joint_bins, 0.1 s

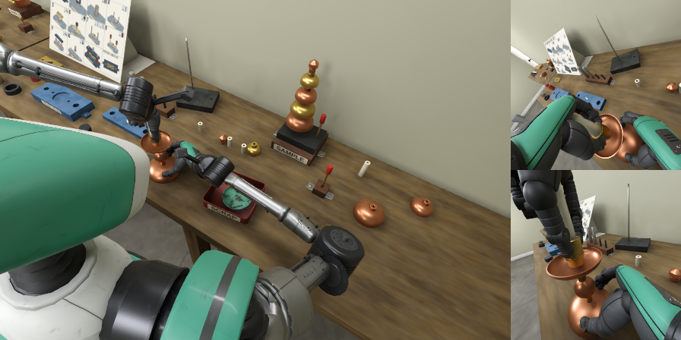R joints 65 37 -79 109 -131 28 -108, 457 110 35, -19 73 -66, 93 34 12, 57, tips 18 10 124, 23 79 125, 8 83 124, -10 41 61, -21 40 55. L joints 140 34 -120 121 85 -87 119, 455 123 156, -1 0 -100, -78 -63 1, 21, tips 15 -28 124, 22 -64 125, 6 -64 126, -10 -43 56, -22 -42 51. Torso joints 229. Base. Camera -11 -249 717, 61 12 -79, 27 -96 6

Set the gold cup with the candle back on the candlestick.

128 128 128 128 128 128 128 111 128 126 128 128 129 128 128 128 128 128 128 128 128 128 128 128 145 127 136 118 149 90 15 128 128 128 128 128 128 128 128 128 128 128 128 128 128 128 128 128 128 128
